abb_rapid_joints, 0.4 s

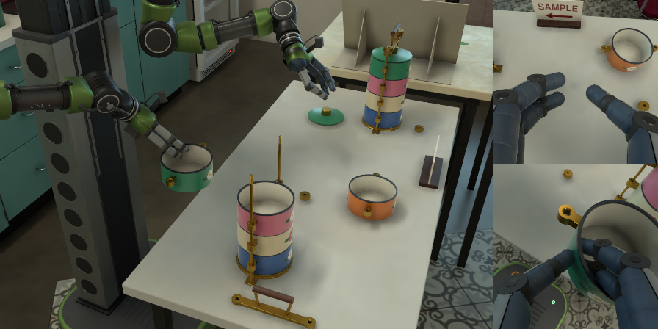R joints -62 -51 129 18 -35 82, 222 -61 169, 69 25 -68, 57 -77 30, 0, tips 0 -8 144, 12 8 147, -12 5 146. L joints 34 -17 119 57 -91 45, 461 298 216, 71 0 -71, 0 -100 0, 22, tips 0 20 146, 12 -19 146, -12 -19 147. Torso joints 712. Base. Camera 846 -969 842, -37 75 -55, 90 44 0
T_ROB_R: MoveAbsJ [-62.2,-51.3,129.2,17.5,-35.5,82.4], vmax, fine, tool0;
T_ROB_R: g_MoveTo 0.0;
T_ROB_R: Set_thumb [0.0,-8.5,143.8];
T_ROB_R: Set_index [11.5,8.1,146.5];
T_ROB_R: Set_middle [-11.5,4.8,145.6];
T_ROB_L: MoveAbsJ [34.0,-17.3,118.5,56.7,-91.1,45.5], vmax, fine, tool0;
T_ROB_L: g_MoveTo 21.5;
T_ROB_L: Set_thumb [0.0,19.7,145.5];
T_ROB_L: Set_index [11.5,-19.1,146.4];
T_ROB_L: Set_middle [-11.5,-18.7,146.6];
Set_torso [712.3];
Set_base [0.0,0.0,0.0];

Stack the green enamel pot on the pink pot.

T_ROB_R: MoveAbsJ [-34.9,-50.7,139.4,32.6,-56.7,55.0], vmax, fine, tool0;
T_ROB_R: Set_thumb [0.0,10.5,133.8];
T_ROB_R: Set_index [11.5,-10.8,137.1];
T_ROB_R: Set_middle [-11.5,-10.6,137.2];
T_ROB_L: g_MoveTo 21.6;
T_ROB_L: Set_thumb [0.0,19.9,145.1];
T_ROB_L: Set_index [11.5,-19.2,146.1];
T_ROB_L: Set_middle [-11.5,-19.0,146.2];
